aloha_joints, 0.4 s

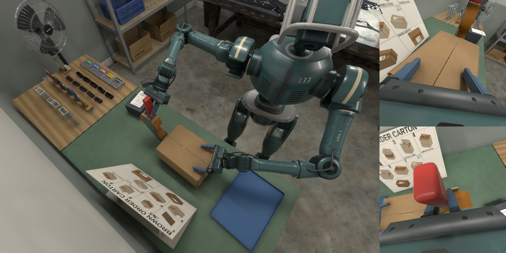R joints 90 104 -86 123 -112 55 36, 429 -482 1131, 70 -12 -71, -17 -99 0, 22. L joints 63 9 -85 80 -90 23 -29, 466 -204 999, 13 -90 -42, -99 -14 0, 105. Torso joints 482. Base. Camera 777 -61 1830, -45 -27 -85, -47 88 -3
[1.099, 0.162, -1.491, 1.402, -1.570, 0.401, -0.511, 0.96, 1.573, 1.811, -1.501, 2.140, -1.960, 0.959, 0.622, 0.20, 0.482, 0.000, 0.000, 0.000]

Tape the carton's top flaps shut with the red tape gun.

[1.078, 0.147, -1.478, 1.357, -1.512, 0.438, -0.599, 0.96, 1.557, 1.756, -1.492, 2.220, -2.054, 1.017, 0.784, 0.00, 0.482, 0.000, 0.000, 0.000]
